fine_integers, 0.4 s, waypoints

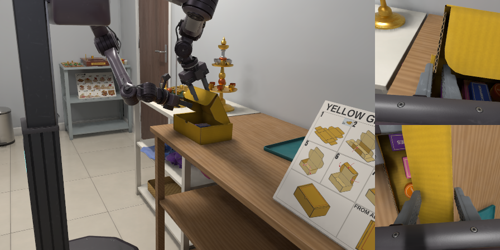R 509 -43 181, 42 2 -91, 91 4 42, 50. L 506 70 111, 93 8 -35, 10 -99 4, 13. Base. Camera -169 -1249 456, 44 85 -28, 89 -45 2
50855,-4330,18064,19381,20323,4490,5017,50597,7017,11054,-25554,-1582,-17736,1308,0,0,0

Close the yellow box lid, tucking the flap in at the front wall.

50881,-4364,17904,19365,20299,4511,5023,50540,6960,11080,-25498,-1511,-17777,2422,16,5,0
